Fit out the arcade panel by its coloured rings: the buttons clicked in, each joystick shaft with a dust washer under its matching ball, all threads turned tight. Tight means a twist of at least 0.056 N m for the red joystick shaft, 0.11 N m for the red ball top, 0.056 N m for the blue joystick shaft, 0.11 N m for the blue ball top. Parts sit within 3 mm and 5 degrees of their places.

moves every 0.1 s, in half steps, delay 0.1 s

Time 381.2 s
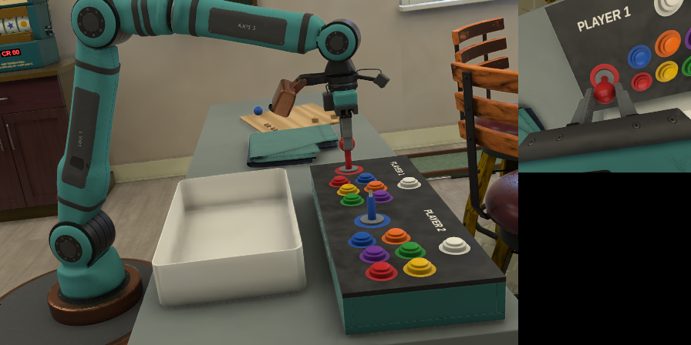C519 R537593553500600500496500400035

R497496502502502499504
hold
hold
R497496502500502500500
hold
hold
R498496504500502500511
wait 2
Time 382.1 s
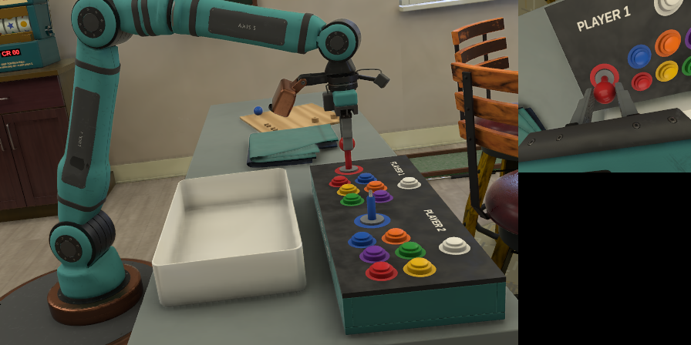C519 R537593553500600500496500400045

R498498501
R498494501
R498470501
R498438501
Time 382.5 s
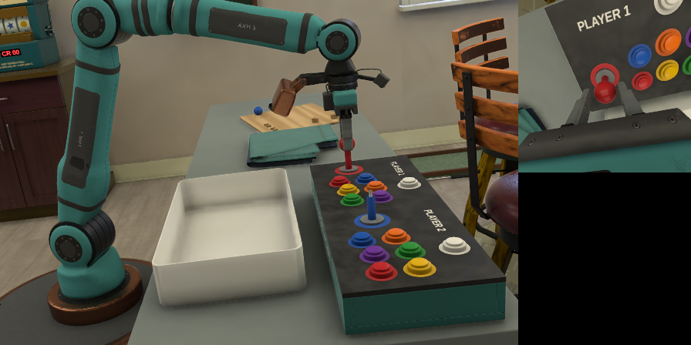C519 R537593553499600500495500400046

R497402509
R494382523500498500500
R486398562500484500500
R476428602500468500500
